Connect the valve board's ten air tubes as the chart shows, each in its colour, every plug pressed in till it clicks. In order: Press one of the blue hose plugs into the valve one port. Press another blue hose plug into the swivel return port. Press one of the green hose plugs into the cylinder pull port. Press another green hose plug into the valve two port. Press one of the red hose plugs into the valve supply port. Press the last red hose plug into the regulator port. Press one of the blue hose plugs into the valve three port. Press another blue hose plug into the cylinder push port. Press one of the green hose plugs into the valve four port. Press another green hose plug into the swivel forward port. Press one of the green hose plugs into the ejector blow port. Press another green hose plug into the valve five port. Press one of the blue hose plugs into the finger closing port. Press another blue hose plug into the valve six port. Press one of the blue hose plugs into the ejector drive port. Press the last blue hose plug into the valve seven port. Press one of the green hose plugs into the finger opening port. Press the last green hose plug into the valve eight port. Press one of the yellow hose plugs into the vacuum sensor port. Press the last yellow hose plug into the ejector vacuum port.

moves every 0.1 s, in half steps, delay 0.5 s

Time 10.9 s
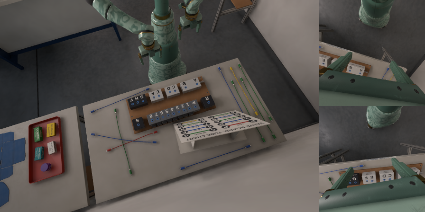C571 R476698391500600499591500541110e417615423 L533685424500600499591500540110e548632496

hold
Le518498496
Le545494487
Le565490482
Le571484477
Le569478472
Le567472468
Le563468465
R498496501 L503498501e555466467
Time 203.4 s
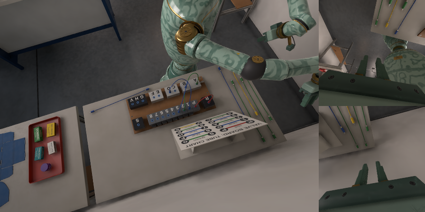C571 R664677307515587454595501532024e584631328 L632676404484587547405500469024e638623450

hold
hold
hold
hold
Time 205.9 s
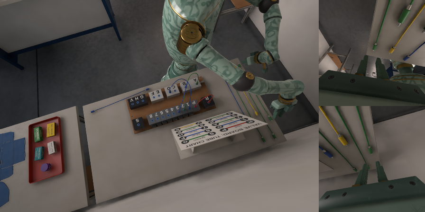C571 R663729305514587454595500530024e586659330 L633729404485587547405500470024e640659447

hold
R499506503 L496506502
R500516504 L495514503
R499528507 L493528503
R499536507500498500500 L491536504
R498540505 L493538503500498500500
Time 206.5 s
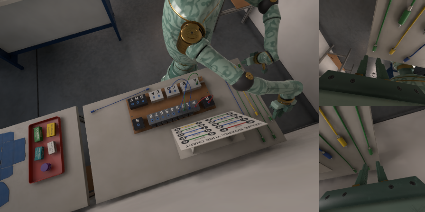C571 R663730305514587454595500530024e586660330 L633730404486587546405500470024e640659448

R499538503500498500500 L495536503
R499532503 L496534502
R499528503 L499528503
R498518501 L499520503
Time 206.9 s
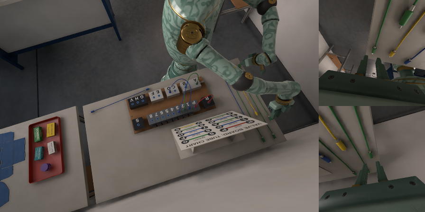C571 R663735306514587454595500530024e587663332 L632735404486587546405500470024e639663447

R499512503 L500512500
L499506498
hold
hold
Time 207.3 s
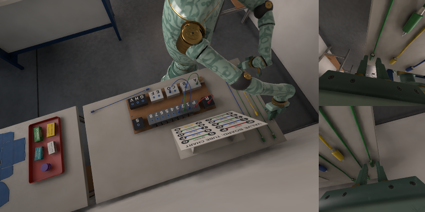C571 R663743307515588454595500531024e588668335 L631742405485587546405500469024e637668447

R498504501503500501477 L499500498498500501476
R498502501 L499498498
R497500499
hold
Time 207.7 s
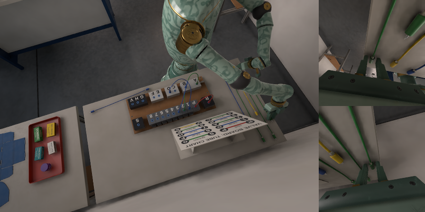C571 R663743307515587453595500531023e588668336 L631743405485587547405500469024e636668446

hold
hold
hold
hold
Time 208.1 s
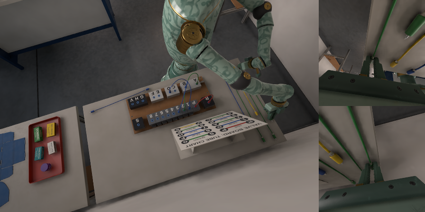C571 R663743307515588454595500531012e588668335 L631743405485587546405500469012e637668447

R498496501 L500492500
R497490504 L501486497
R498476505 L502476495
R497464508501502497500 L501466493
R499448507504504494500e483474468 L501450493493502499500
R499434507508508489500 L499436494487502500500
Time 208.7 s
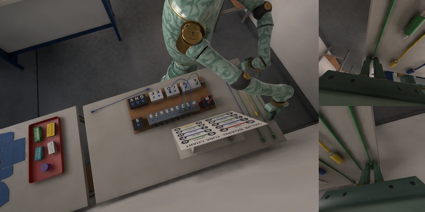C571 R663743307515588454595500531012e588668335 L631743405485588546405500469012e637668447

R503416505516514482500 L499418494478502500500e536464547
R503406505521518474500 L498408496471502500500
R503398505528520471500 L499400498467502500500
R502394508532522469500 L496396497464504499500
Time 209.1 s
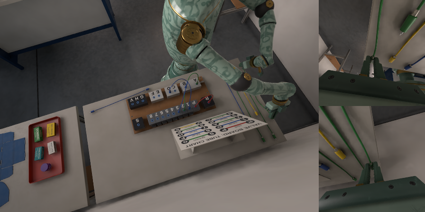C571 R663736308516588455595497530012e586664330 L631736403486588544405499470012e639663448

R502394508534526468500 L496396495461504497500
R501400511536526469500 L496402497459504497500
R498404514539526470500 L498406496459504497500
R496412515542526471500 L497412493458506496500e512494558
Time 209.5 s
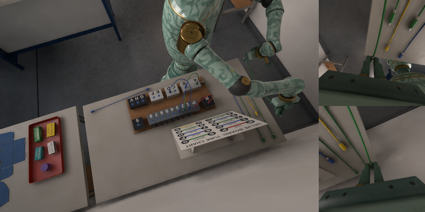C571 R663717309527590466596478516012e578655320 L631717402487596526404495472012e647655459

R495420518543526473500 L498422490458506496500
R494430520544524477500 L499432489458504496500
R493442523546524480500 L500442487457504494500
R492456526547522482500 L501456484459504493500
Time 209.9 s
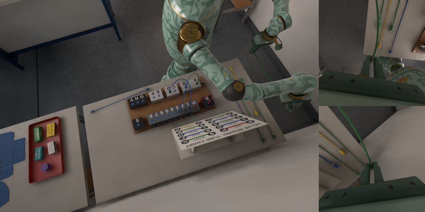C571 R663696312542589483589456490012e568649312 L631696402490599497403490478012e652649474

R490466531547522482500 L503468479459504493500
R487478537548520484500 L505478473458504491500
R479486550549518488500e463544491 L510484464460504490500
R476492560550516489500 L513490454460502490500
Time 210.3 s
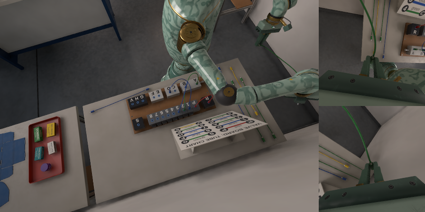C571 R662681316555583502576450459012e561649308 L630681399494594467402489485012e653650484

R476496560549516492500 L514492451460502490500
R477496558549514492500 L513492454459502488500
R479496550546512494500 L510492466464500489500
R484496536540508496500 L506494480469500490500
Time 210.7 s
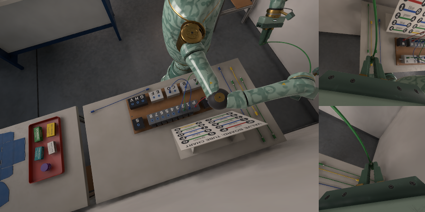C571 R659675324566572521563462432012e553656306 L632676393499581441401492491012e652658491

R491496522530504499500 L503494488477500493500
R494496512520502499500 L501496493485500496500
R498498505 L499498498492500497500
R497500504502502499500 L500500500
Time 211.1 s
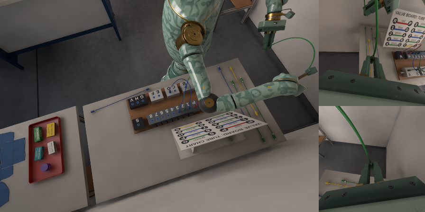C571 R654674336573558537553486417012e546664305 L635674384503561421400497494012e649669492

hold
R500498500500500500500
hold
hold
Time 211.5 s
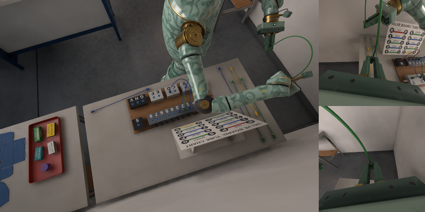C571 R652674339574551544552500414012e543667305 L635673382505551414400501494012e647674495

R498500501
B498499500
B495496500
B490493500
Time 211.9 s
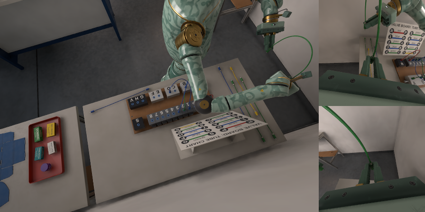C571 R652674339574551544551500414012e543668305 L636673382505550414400501494012e647674495

L496498500 B486490500
B482487500
B479484500
B475481500
B471478500
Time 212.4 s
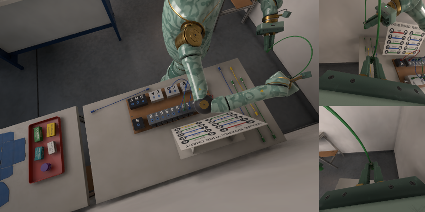C571 R651674339574551544551500414012e541668305 L634673382505550414400500494012e645674494

B468476500
B466475500
B464473499
B461471499
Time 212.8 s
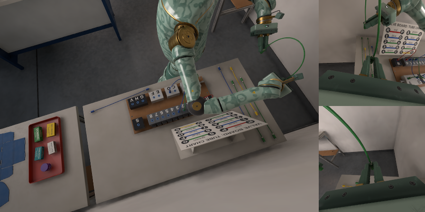C571 R641674336574551544551500414012e530668302 L624673380505550414400501494012e634674492

B458469500
B456468500
B455467500
B454466500
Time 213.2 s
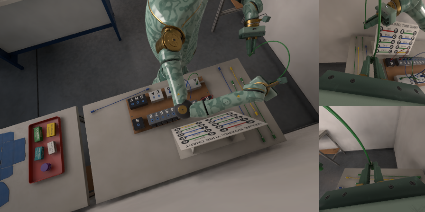C571 R624674332574551544551500414012e512668298 L607673376505551414400501494012e617674487

B454466500
B454465499
B454465499
B455466500
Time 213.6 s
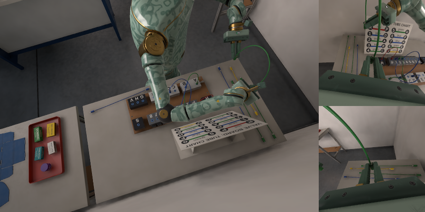C571 R602674327574551544551500414012e490668293 L585673371505551414400501494012e594674482

B456467500
B457468500
B458470500
B460471500
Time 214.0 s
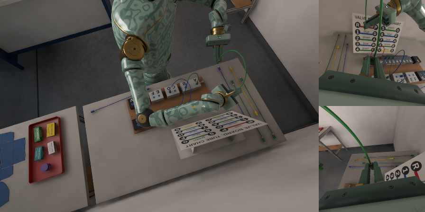C571 R578674322574551544551500414012e466668287 L561673365505550414400501494012e571674477

B463472499
B465474499
B468476500
B472479500
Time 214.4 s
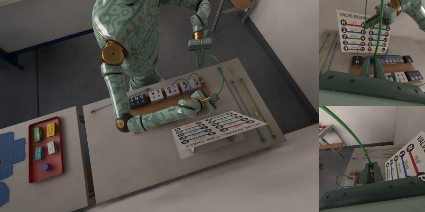C571 R555674317574551544551500414012e444668283 L539673360505551414400501494012e548674472

B475481500
B478484500
B482487500
B486490500
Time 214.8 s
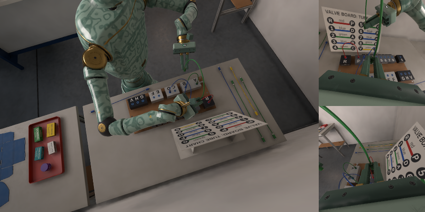C571 R536674312574551544551500414012e425668278 L520673355505551414400501495012e530674467

B490493500
B494496500
hold
hold
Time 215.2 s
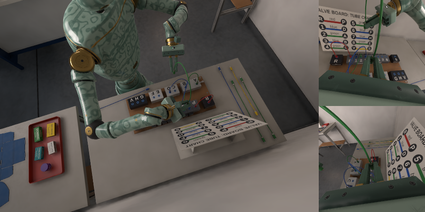C571 R524674309574551543551500414012e414668276 L507673353505551414400501494012e519674465

hold
hold
hold
hold
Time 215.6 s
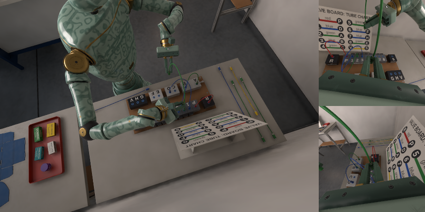C571 R519674308574551543551500414012e410668275 L503673352505551414400501495012e515674464

R494508507 L499506498
R487518515 L499514494
R479536526 L497528488
R473554533 L498540486
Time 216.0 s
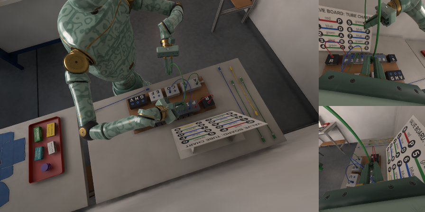C571 R519674308574551543551500414012e410668275 L503673352505551414400501495012e515674464

R471574536 L499554485
R468588540 L499564485500502500500
R469594537500502500500 L498570486
R473594533 L498570486
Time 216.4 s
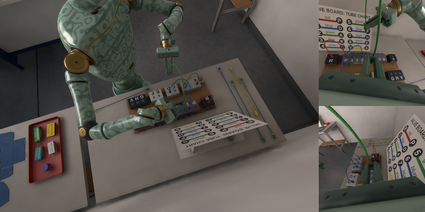C571 R518676311574551543551500414012e408669275 L503675351505550414400501495012e514676463

R477598526 L497572488
R483594519 L498570492
R490584511 L498560496498500501500
R494566507 L498548501
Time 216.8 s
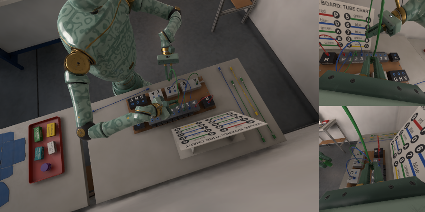C571 R512693318574551543551500414012e401676277 L503688347504551414400500496012e511684463

R497544504 L499532503
R498524501 L500518500
L500508500
R500502500
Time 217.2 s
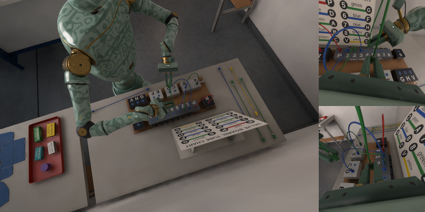C571 R508713323575551543550500413012e397684280 L503703345504551414400500496012e506692463

hold
L498500501
hold
hold
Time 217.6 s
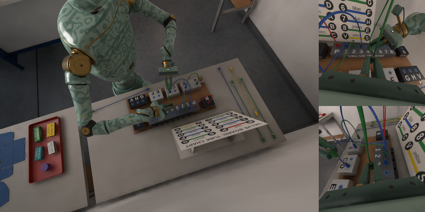C571 R507722324575551543550500413012e397686282 L503709345504550414400500496012e504694464

R501498493501500497500 L507498506
R503500483 L518500514
R507502472503500496500 L531502523498502501500
R510502464 L538506528
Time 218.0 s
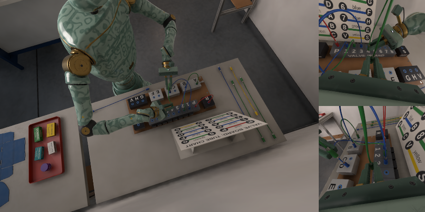C571 R508722324575551543550500413012e397686282 L503709345504550414400500496012e504694464

R509502467501502497500 L534510526497500499500
R505500478501502497500 L524512517497500499500
R501502488 L512518512
R502502495 L505520506
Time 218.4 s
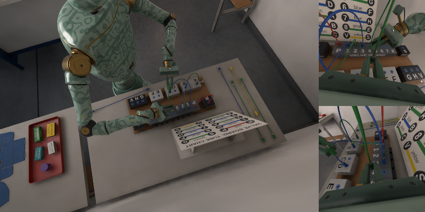C571 R508722320575549543550500413012e397686282 L506710348503550413400500496012e504693467

R501502497 L502522504
L501522502
R499500498 L501522502
R499502498 L501522502
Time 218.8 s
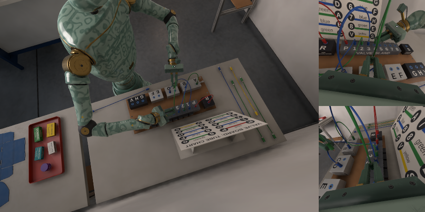C571 R510722315576548543549500413012e397686282 L512712352503549413400500496012e504692472

R499502498 L501522502e499502503
R499502498 L501522502
R499502498 L501520502
R500506500 L501522502
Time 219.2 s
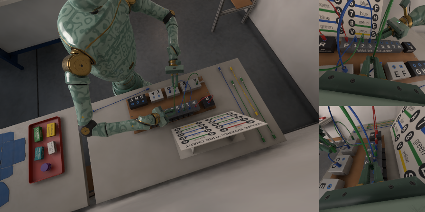C571 R510723315576548543549500413012e397686282 L512717352503549413400500496012e503693472

R500512500 L501520502
R500516500 L501520502
R500518500 L500520500
R498518501 L498518501
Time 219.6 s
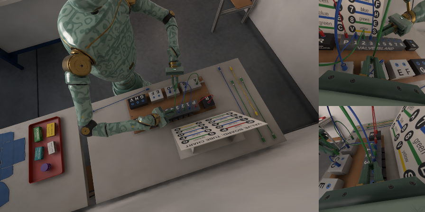C571 R510724314576548543549500413012e397687282 L513722353503549413400500496012e502694473

R498520501 L498514501
R501520502 L499514498
hold
hold
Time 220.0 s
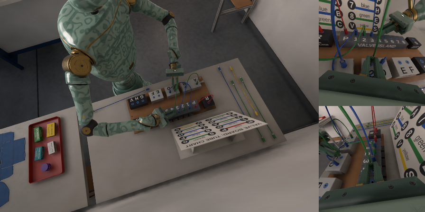C571 R510726314577547543549500413012e397688283 L513726353503549413400500496012e501695473

R501518502500498504500 L499518498
R501522502 L500524500
R501524502 L500526500
R501524502 L499528498
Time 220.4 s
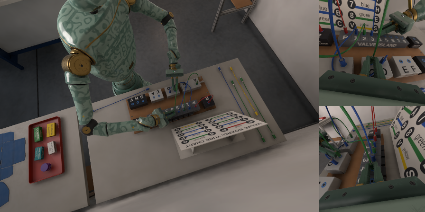C571 R510727314577546543549499413012e397689283 L513727353504547412400501496012e501696473

hold
L499518498
R501512502 L499512498
R501510502 L499506498
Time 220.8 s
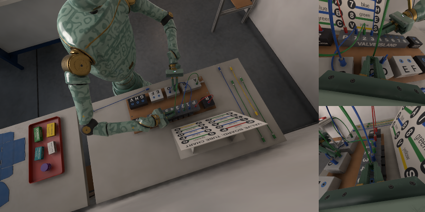C571 R510728314577547543549499413012e397689284 L513728353504546411400501496012e500696473

R501508502 L499504498
hold
hold
R500500500500500500500 L500500500500500500500
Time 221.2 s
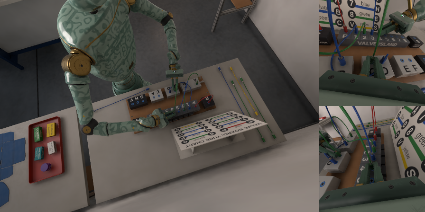C571 R510728314577546544550499413012e397689284 L513729353504547412400501496012e500697473

hold
hold
hold
R500500500500500500512 L500500500500500500512
hold
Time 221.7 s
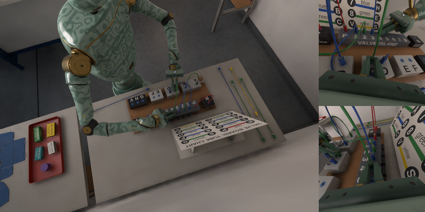C571 R510728314577547544550500413012e397689284 L513729353503548412400500496012e500697473

hold
L500500500
R500500500
R498504501499500503500 L498502501
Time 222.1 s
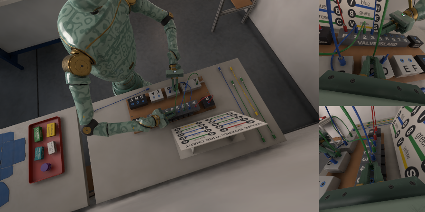C571 R510728314577547544550500413020e397689284 L513729353503548412400500496024e500697473

R496504500 L497500504503500501500
R490496498 L498494510
R483486493 L498486519
R477478489 L498480528
R473468486 L500476533503500501500
R476456487 L502480537507500506500
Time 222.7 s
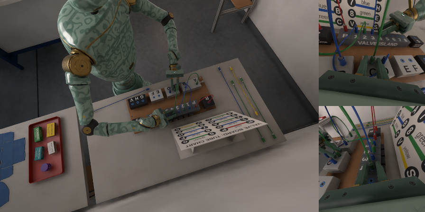C571 R510729314576548544550500413024e397689283 L513729353503548412400500496024e500697473

R481442489 L504486536514500511500
R487422491 L509496538522500518500
R488408494 L514504540531500523500
R487400495 L516508543537498527500
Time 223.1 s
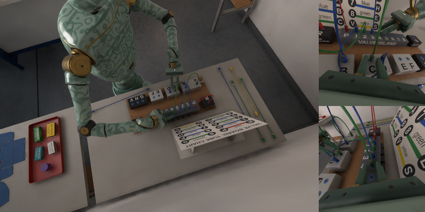C571 R506726312576548543550500413024e392685281 L512726357503549413400500496024e501694478

R483400497 L517510545540496528500
R478400495 L518510547544494528500
R475406494 L518510547546494527500
R474410492 L520510550550492525500
